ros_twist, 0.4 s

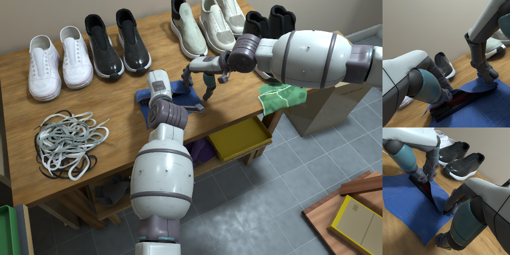R 871 -84 793, 3 13 -99, 90 42 8, 60, tips 21 18 153, 30 98 155, 6 98 155. L 903 44 816, 51 -10 -86, -85 7 -52, 0, tips 22 -52 155, 30 -68 155, 6 -61 155. Base. Camera 310 220 1495, 50 -25 -83, -43 -90 1

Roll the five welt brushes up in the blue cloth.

right_twist: {linear: {x: 0.000, y: 0.000, z: 0.000}, angular: {x: 0.00, y: 0.00, z: 0.00}}
right_gripper: {position: 0.060}
right_thumb: {thumb_x: 0.000, thumb_y: 0.000, thumb_z: 0.000}
right_index: {index_x: 0.000, index_y: 0.000, index_z: 0.000}
right_middle: {middle_x: 0.000, middle_y: 0.000, middle_z: 0.000}
left_twist: {linear: {x: -0.018, y: 0.000, z: -0.016}, angular: {x: 0.00, y: -0.07, z: 0.05}}
left_gripper: {position: 0.000}
left_thumb: {thumb_x: 0.000, thumb_y: 0.000, thumb_z: 0.000}
left_index: {index_x: 0.000, index_y: 0.000, index_z: 0.000}
left_middle: {middle_x: 0.000, middle_y: 0.000, middle_z: 0.000}
cmd_vel: {linear: {x: 0.000, y: 0.000}, angular: {z: 0.000}}
